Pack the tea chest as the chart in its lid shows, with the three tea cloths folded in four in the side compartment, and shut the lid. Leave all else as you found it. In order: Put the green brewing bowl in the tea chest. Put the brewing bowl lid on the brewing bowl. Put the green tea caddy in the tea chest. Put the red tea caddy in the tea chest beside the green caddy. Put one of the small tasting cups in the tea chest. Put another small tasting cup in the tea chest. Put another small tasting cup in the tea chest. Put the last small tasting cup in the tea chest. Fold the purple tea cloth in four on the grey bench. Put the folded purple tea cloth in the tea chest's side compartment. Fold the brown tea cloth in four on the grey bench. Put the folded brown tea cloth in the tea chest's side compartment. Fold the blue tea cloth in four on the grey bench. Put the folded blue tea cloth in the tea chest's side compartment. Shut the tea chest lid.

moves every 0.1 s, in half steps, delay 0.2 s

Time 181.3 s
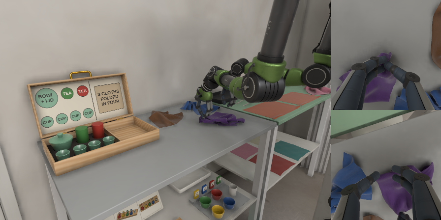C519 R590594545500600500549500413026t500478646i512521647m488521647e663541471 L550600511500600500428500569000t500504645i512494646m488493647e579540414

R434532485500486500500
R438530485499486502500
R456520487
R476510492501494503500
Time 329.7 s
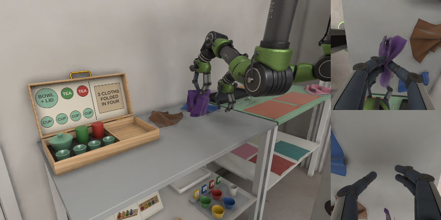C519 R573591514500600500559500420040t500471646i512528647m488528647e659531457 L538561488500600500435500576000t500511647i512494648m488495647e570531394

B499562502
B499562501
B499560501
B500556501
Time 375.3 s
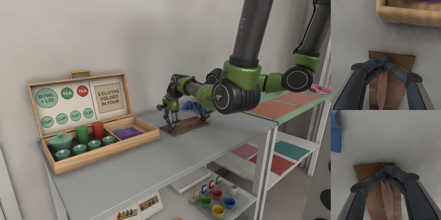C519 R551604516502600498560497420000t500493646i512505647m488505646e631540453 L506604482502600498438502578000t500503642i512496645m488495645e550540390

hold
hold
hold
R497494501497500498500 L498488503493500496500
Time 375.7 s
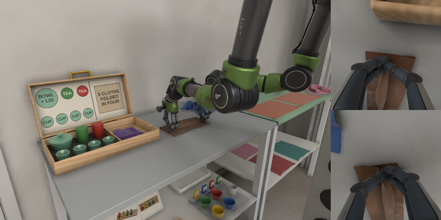C519 R551606516502600498560498420000t500493646i512505647m488505646e631540453 L506606483502600498438502578000t500503642i512496645m488495645e550540391

R496490502493500496500 L494476506488500492500
R495484504491500492500 L493466507483500486500
R495484504489500491500 L493464507479500484500
R496482502488500490500 L497468505476500482500
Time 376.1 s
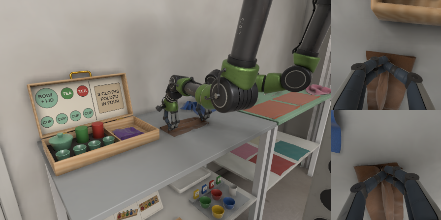C519 R551605517503600496560495420000t500493646i512505647m488505646e629540455 L506604483504600495438507578000t500503642i512496645m488495645e548539394

R499484502488500490500 L498472503474500481500
R500484500488500490500 L499476502474500478500
R500484500488500490500 L499478502474500478500
R500484500486500489500 L499480502474500478500
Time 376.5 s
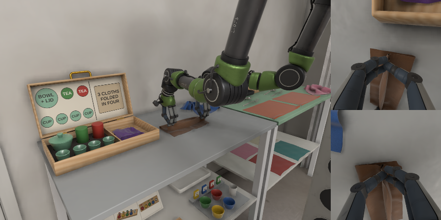C519 R550603517508599491559488421000t500493646i512505647m488505646e626539457 L505600484512598484439521576000t500503642i512496645m488495645e545537401

R500484500488500490500 L497482501475500479500
R500490500490500494500 L497486501481500485500
hold
hold
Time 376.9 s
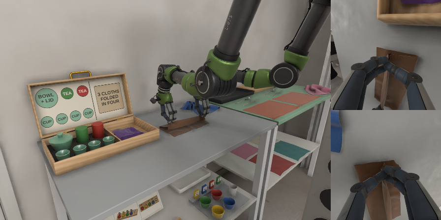C519 R550601517514598484559479422000t500493646i512505647m488505646e622537460 L505596484524592470442539572000t500503642i512496645m488495645e539533410

R504498498
hold
hold
hold
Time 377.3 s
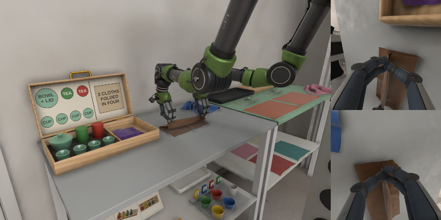C519 R550600517515597481558476422000t500493646i512505647m488505646e621537461 L505595484527590465444544570000t500503642i512496645m488495645e538531413

hold
hold
R501498498
hold
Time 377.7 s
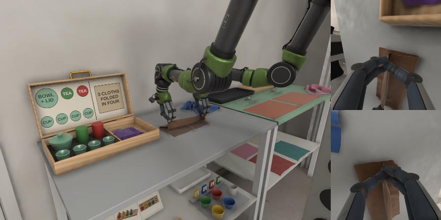C519 R550600517515597481558476422000t500493646i512505647m488505646e621537461 L505595484527590465444544570000t500503642i512496645m488495645e538531414

hold
R502500497 L505502496498500499500
R504502493 L508506491498500496500
R507502493501502498500 L511510486496500495500
R507502493 L512512484496500495500
R507502493 L514512483495500497500
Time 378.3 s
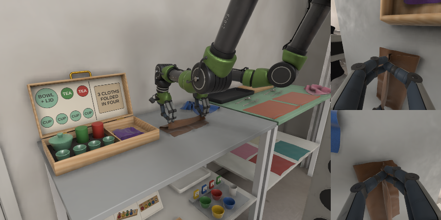C519 R550600517515597481558476422000t500493646i512505647m488505646e621537461 L505596484528589464444545570000t500503642i512496645m488495645e538531414

R505502492 L514512483495500497500
R505502492 L512512484495500497500
R507504493 L511514486
R507506493 L510514488
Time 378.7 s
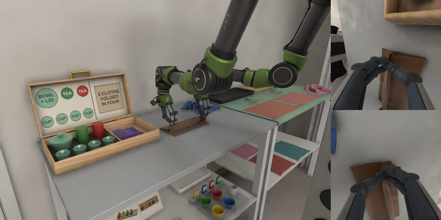C519 R551601516516597481557476422000t500493646i512505647m488505646e622537460 L507598481530588462445548568000t500503642i512496645m488495645e538532413

R507506493 L509516489
R504506493502500501500 L507514493505500503500
R503506495504500505500 L502512497510500506500
R502506497506500506500 L499508502515500510500
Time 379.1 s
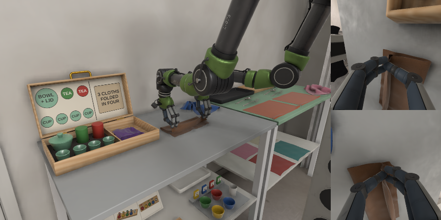C519 R552602515515597482557476422000t500493646i512505647m488505646e623538460 L509601479531587461446549568000t500503642i512496645m488495645e539532412

R501506498507500507500 L498506503517500514500
R499504502509500508500 L497502505521500516500
R499504502509500508500 L497504505520500517500
R499504502512500508500 L494504506522500517500
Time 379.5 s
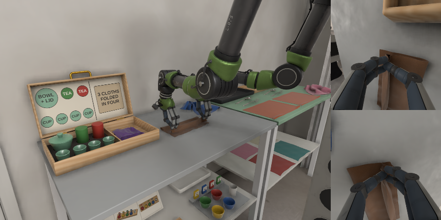C519 R552603515513598484558480421000t500493646i512505647m488505646e625538458 L508602480526591468443541571000t500503641i512496645m488495645e541534408

R499506502512500508500 L494504506521500516500
R499506502512500508500 L496504507521500516500
R499506502509500508500 L497506505521500516500
R499506502509500508500 L497506505521500518500
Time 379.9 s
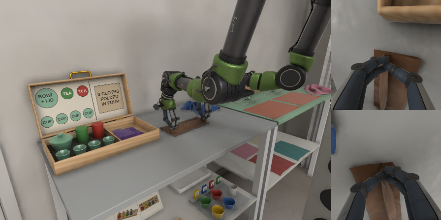C519 R551604515508599491559488420000t500493646i512505647m488505646e627539456 L507603482516597480440525576000t500503641i512496645m488495645e545537401

R499506502509500508500 L498506503521500518500
R499504502507500507500 L498508503520500517500
R500504500508500505500 L499506502521500516500
hold
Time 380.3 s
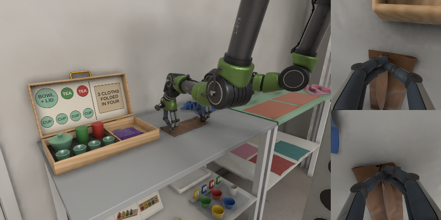C519 R551605516504600495559494420000t500493646i512505647m488505646e629540454 L506605483508599490438512578000t500503641i512496645m488495645e547538396

R501502498503500502500 L500502500
hold
L500500500502500501500
hold
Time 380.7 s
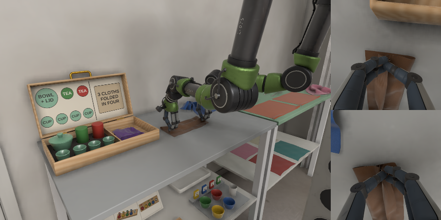C519 R551605516502600498559497419000t500493646i512505647m488505646e630540453 L506605483502600498438503578000t500503641i512495645m488495645e549539392

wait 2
R501500498
L501500498
R501502498 L501502498
L501504498
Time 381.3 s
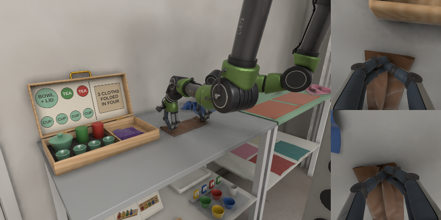C519 R551606516502600498559497419000t500493646i512505647m488505646e631540453 L506606483502600498438502578000t500503641i512495645m488495645e550540391

L501504498
hold
R501502498 L501502498
L501502498
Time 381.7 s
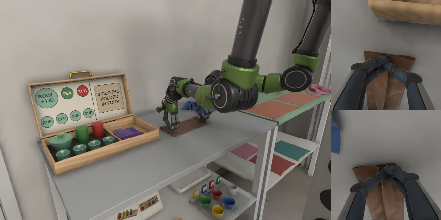C519 R551606516502600498559497419000t500493646i512505647m488505646e630540453 L506606483502600498438503578000t500503641i512495645m488495645e550540391

L501502498
hold
hold
Rm500483491 Li500513494
R504500498t500515491i500490494m500491494 L502500497t500494497i500506497m500507496
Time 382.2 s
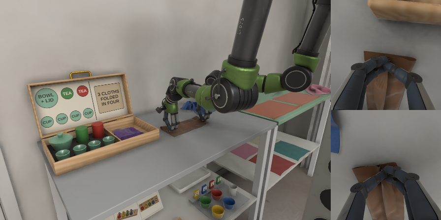C519 R551606516502600498559497419000t500493646i512505647m488505646e630540453 L506607483502600498438502578000t500503641i512495645m488495645e549540391

R506500494t500498497i500505498m500506499 L506500494t500509502i500493500m500493500
R507500493t500485500i500515500m500513500 L507500493t500519504i500485501m500486501
R508498491t500482501i500517501m500518502 L508500491t500521504i500483501m500484501
R505498492t500484502i500516501m500516502 L508500491t500516503i500486502m500486502
R505498492t500493501i500507501m500508501 L508498491t500506501i500493501m500493501
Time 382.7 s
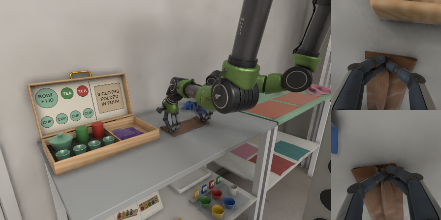C519 R551606516502600498559497419008t500487644i512512646m488511645e631540453 L506607483502600498438503578008t500513644i512488645m488488645e550540391

R505498492t500499500i500502500 L506498490i500498501
R508500491i500499500 L505498492
R508500491 L505500492
R508502491 L507502493
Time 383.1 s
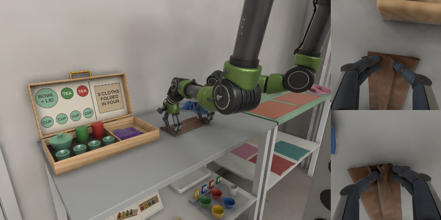C519 R552606514502600498559497419029t500477646i512523647m488522647e632540452 L507607481502600498438503578028t500523645i512478647m488478647e551540389

R507502493 L507504493
R504504493 L507504493
R503504495
L503504495
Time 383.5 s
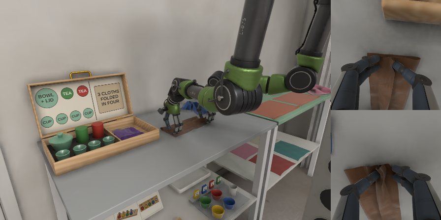C519 R553607513502600498559497419028t500477646i512522647m488522647e634540451 L508607480502600499438502578028t500523645i512478647m488478647e551540388

R501502498
Lt500499500
hold
hold
R500490500 L502494497
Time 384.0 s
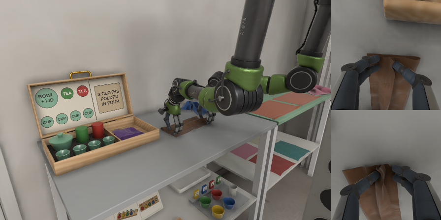C519 R553607513502600498559497419028t500477645i512522647m488522647e634540451 L508607480501600499438502578028t500523645i512478647m488478647e551540388

R499482502 L501486498
R498474503 L502476501498498499500
R497472505 L500472504
R496470507 L500470504
R493472507 L501472503
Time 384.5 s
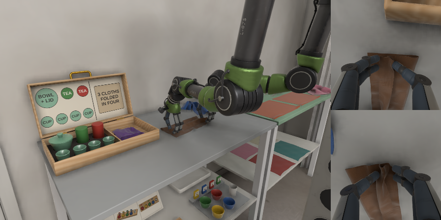C519 R553605513502600498559497419028t500477645i512522647m488522647e633540451 L508605480502600498438503578027t500523645i512478647m488478647e551540388

R491474511 L501474503
R491476511 L501476503
R493482507 L502482501
hold
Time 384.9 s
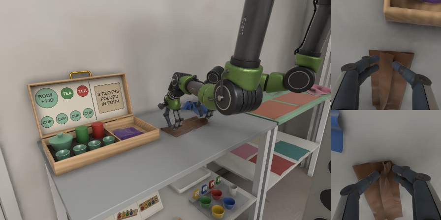C519 R552600515502600498559497419028t500477645i512522647m488522647e632540452 L508601481502600498437503578027t500522645i512478647m488478647e551540389

hold
hold
hold
R500504504500498500500 L496504507
R498510511499496502500 L491508513
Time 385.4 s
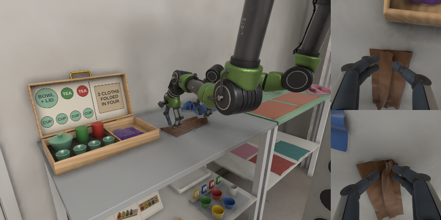C519 R551599516502600498559497419028t500477645i512522647m488522647e631540453 L508599481502600498437503578027t500522645i512478647m488478647e551540389

R496516514 L487512520499498502500
R496520514499496502500 L490516520
R496524509 L493520515
R498526506 L496524509
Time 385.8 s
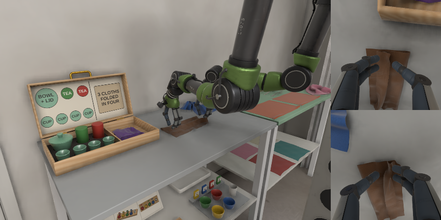C519 R550601517501600498561497420028t500477645i512522647m488522647e630540454 L507601484502600498437503577027t500522645i512478647m488478647e550540391

R501528503 L498528503
R502528501 L500528500
R501520498 L501520498
R501510498
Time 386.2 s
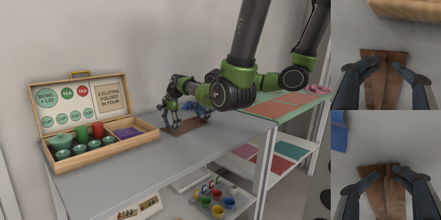C519 R550605519501600497561497421028t500477645i512522647m488522647e629540455 L506605485501600497437503577027t500522645i512478647m488478647e549539393

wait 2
L501500498
R501500498
R501502498 L501502498
hold
R501502498
L501502498
